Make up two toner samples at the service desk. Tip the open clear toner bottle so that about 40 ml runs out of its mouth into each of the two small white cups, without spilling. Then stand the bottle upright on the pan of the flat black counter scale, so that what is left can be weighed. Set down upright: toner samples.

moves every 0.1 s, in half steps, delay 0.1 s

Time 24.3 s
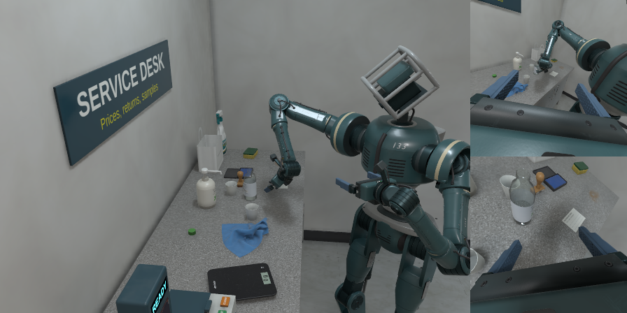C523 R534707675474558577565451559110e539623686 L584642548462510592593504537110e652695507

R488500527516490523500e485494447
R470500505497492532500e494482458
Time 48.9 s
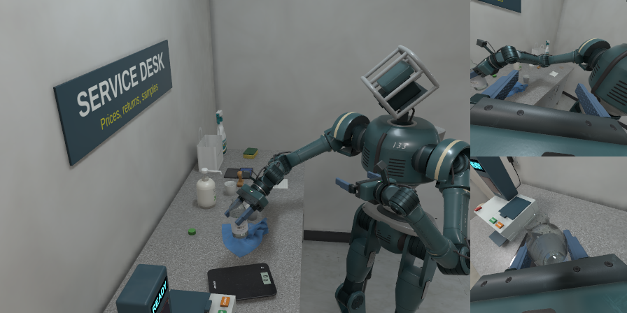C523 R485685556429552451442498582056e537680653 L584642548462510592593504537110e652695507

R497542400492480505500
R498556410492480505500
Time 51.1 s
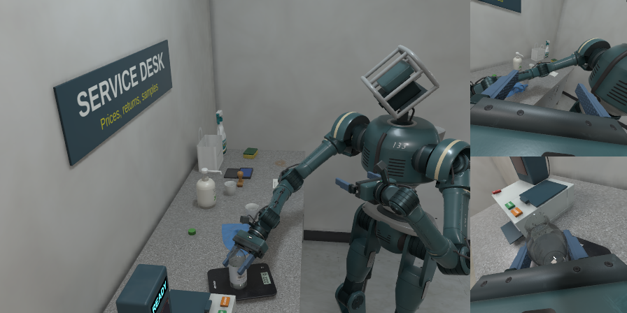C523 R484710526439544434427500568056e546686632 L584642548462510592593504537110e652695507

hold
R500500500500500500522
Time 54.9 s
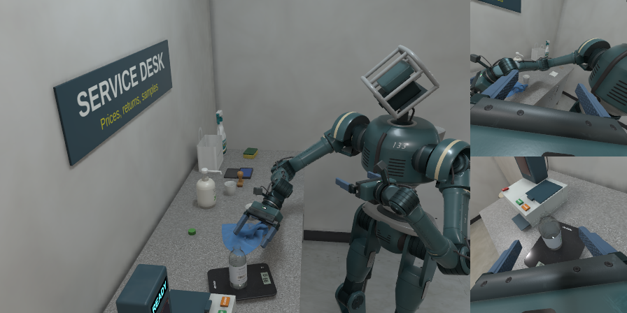C523 R499693542442553438427500568110e540683648 L584642548462510592593504537110e652695507

done
